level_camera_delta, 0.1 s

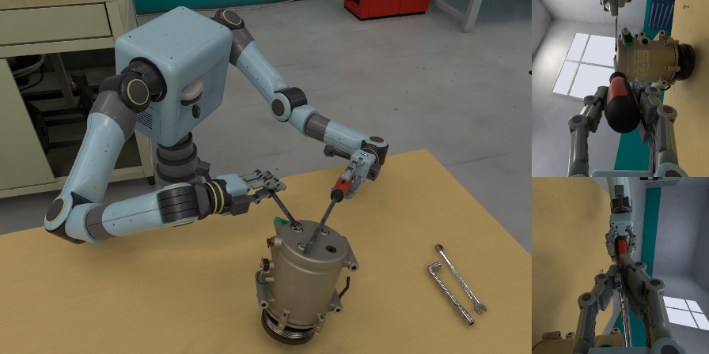R 30 623 693, 80 27 54, 22 -96 15, 0. L 184 665 741, -50 -22 -84, -15 97 -17, 30. Camera 824, 1 65 76, 100 -1 0

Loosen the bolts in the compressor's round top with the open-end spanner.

R502499501499501500500 L499500499501501500471
